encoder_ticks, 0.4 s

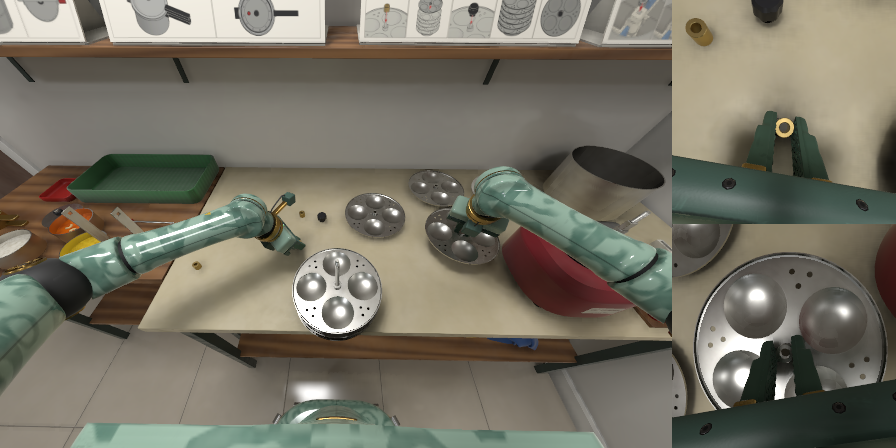R joints 56 52 -56 103 78 -106 -73, 541 -336 71, 32 -19 -93, -52 -86 0, 16. L joints 61 39 -74 98 75 -67 -156, 532 114 16, 30 -37 -88, -78 -63 0, 16. Torso joints 291. Base. Camera 162 1 542, 64 1 -77, 1 -100 0
2690,2636,1416,3219,2940,839,1218,16,2746,2487,1211,3163,2906,1283,278,16,291,0,0,2048

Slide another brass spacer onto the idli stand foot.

2690,2636,1417,3220,2940,839,1218,0,2757,2493,1213,3179,2918,1268,292,0,291,0,0,2048
